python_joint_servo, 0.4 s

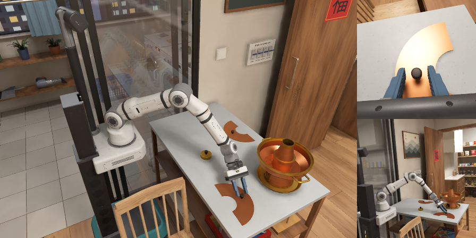R joints 44 59 85 -81 35 -57, 485 -575 37, -8 -69 -72, -99 12 0, 37. Torso joints 578. Base. Camera -158 -1188 1059, 37 74 -56, 89 -46 -2
arm.servo_j([0.759, 1.027, 1.482, -1.416, 0.603, -0.989])
arm.gripper.move(0.037)
torso.move(0.578)
base.move(0.000, 0.000, 0.000)

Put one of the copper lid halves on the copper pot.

arm.servo_j([0.767, 1.057, 1.458, -1.433, 0.596, -0.977])
